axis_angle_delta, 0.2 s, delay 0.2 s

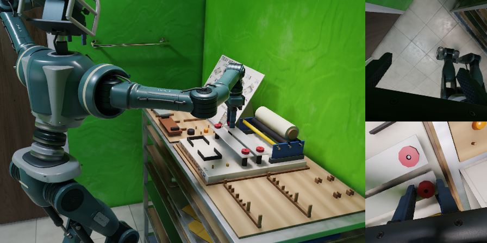R 485 -423 100, 0 0 -100, 66 75 0, 35. L 357 412 328, 0 0 -100, 0 -100 0, 110. Base. Camera -660 -1153 640, 70 60 -37, 66 -75 3

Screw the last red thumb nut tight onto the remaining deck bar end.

right position: 0.0 0.0 0.1; rotation: 0.00 0.00 1.00 38.8
left position: 0.0 0.0 0.0
base: 0.0 0.0 0.0
